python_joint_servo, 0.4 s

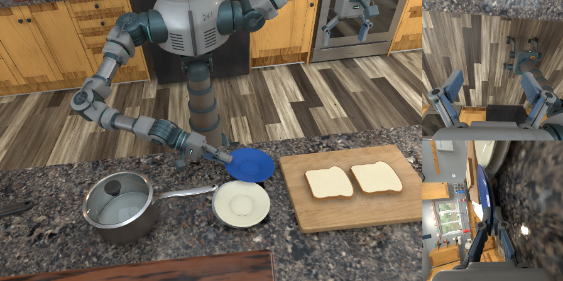R joints 65 33 -77 96 -97 20 -113, 572 55 28, 38 86 -34, -4 -35 -94, 2. L joints -7 123 25 96 124 -97 19, 402 434 281, 0 0 -100, 0 -100 0, 96. Torso joints 335. Base. Camera 1184 8 703, -72 1 -69, 10 99 -9
right.servo_j([1.143, 0.578, -1.343, 1.676, -1.688, 0.348, -1.978])
right.gripper.move(0.002)
left.servo_j([-0.127, 2.155, 0.443, 1.681, 2.171, -1.699, 0.336])
left.gripper.move(0.096)
torso.move(0.335)
base.move(0.000, 0.000, 0.000)

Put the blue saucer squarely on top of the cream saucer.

right.servo_j([1.164, 0.584, -1.335, 1.705, -1.806, 0.368, -1.831])
right.gripper.move(0.000)
left.servo_j([-0.125, 2.155, 0.443, 1.682, 2.171, -1.699, 0.337])
